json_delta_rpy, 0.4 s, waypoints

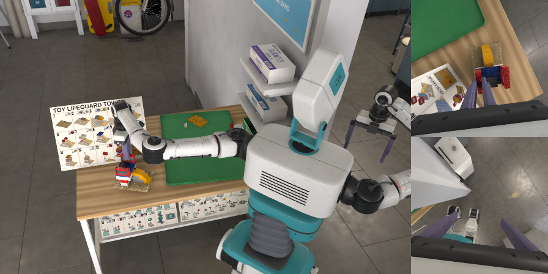R 330 -174 303, 0 0 -100, 0 -100 0, 128. L -56 728 113, 0 0 -100, -91 -42 0, 14. Base. Camera -912 -221 1246, 65 41 -64, 54 -84 2

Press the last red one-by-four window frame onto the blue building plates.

{"right": {"position": {"x": -0.2, "y": 0.2, "z": 0.1}}, "left": {"position": {"x": 0.1, "y": 0.0, "z": -4.0}, "grip": 0.00}, "base": {"forward": -0.1, "left": 0.1, "turn_left": 0.0}}
